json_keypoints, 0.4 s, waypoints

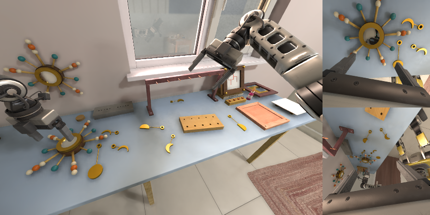R 530 -115 322, -28 61 -74, -69 -66 -29, 110. L 333 434 143, -1 0 -100, 8 -100 -1, 110. Base. Camera 125 8 487, 78 7 -63, 9 -100 0
{"right": {"points": [563.7, -188.1, 410.1, 574.6, -71.4, 340.2, 484.7, -157.7, 303.1]}, "left": {"points": [335.0, 433.0, 262.6, 338.9, 368.7, 142.3, 328.1, 498.3, 143.0]}, "base": [0.0, 0.0, 0.000]}

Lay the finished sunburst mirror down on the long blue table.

{"done": true}
